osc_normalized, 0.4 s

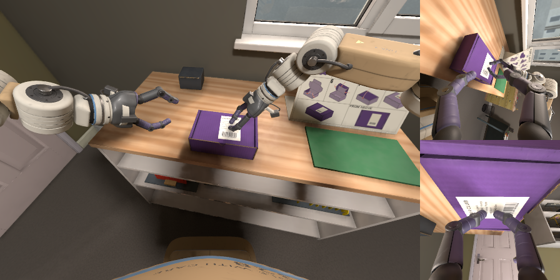R 506 -79 88, 10 52 -85, -98 18 -1, 11, tips 0 -14 145, 0 14 147. L 446 112 196, 55 -68 -48, 22 -43 87, 51, tips 0 34 147, 0 -34 146. Base. Head 0 50. Camera 111 1 474, 64 0 -77, 0 -100 0

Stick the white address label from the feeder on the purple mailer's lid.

[-0.090, 0.017, 0.074, 0.000, 0.009, -0.002, 0.80, 0.000, 0.000, 0.000, 0.000, 0.000, 0.000, 0.001, 0.005, -0.001, 0.000, 0.000, 0.000, 0.19, 0.000, 0.000, 0.000, 0.000, 0.000, 0.000, 0.000, 0.000, 0.000, 0.000, 0.000]
